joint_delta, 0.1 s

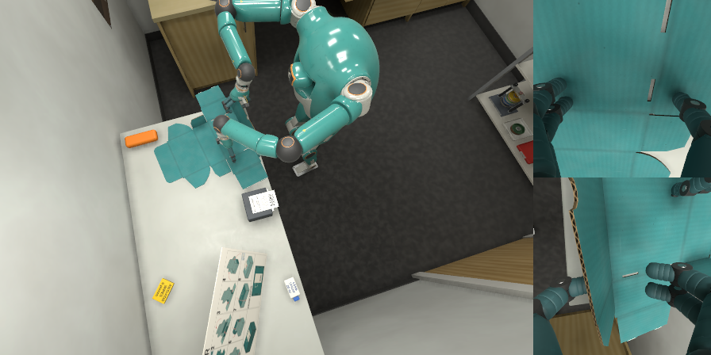R joints 94 49 -80 120 66 -81 89, 443 -68 62, 35 2 -94, 93 8 35, 49, tips 0 -35 130, 12 31 131, -12 31 131. L joints 96 40 -87 78 91 -74 -27, 548 94 18, 6 0 -100, -8 100 0, 114, tips 0 66 145, 12 -67 146, -12 -64 147. Torso joints 469. Base. Camera 552 620 1145, -10 -27 -96, -92 39 -1

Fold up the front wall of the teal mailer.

R511492511434517511444485t500505498i500499500m500500500 L490496495497492514494485t500494502i500500501m500500500 T499 B500500500
